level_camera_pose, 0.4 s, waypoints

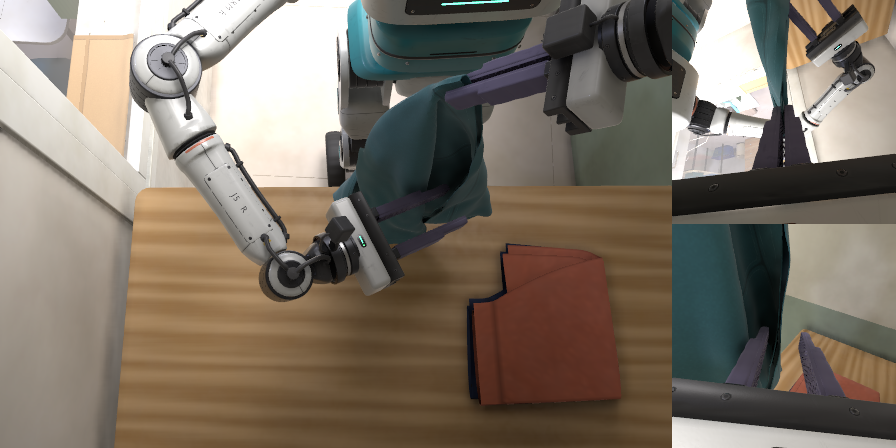R 161 812 235, 87 24 43, 44 1 -90, 42. L 133 566 290, -63 77 13, -24 -3 -97, 3. Base. Camera 1193, 0 97 25, 100 0 0
R540703309587524543544501410042 L533641323437577513476497403003 B500500500

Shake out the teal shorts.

R540709309587524542544501410042
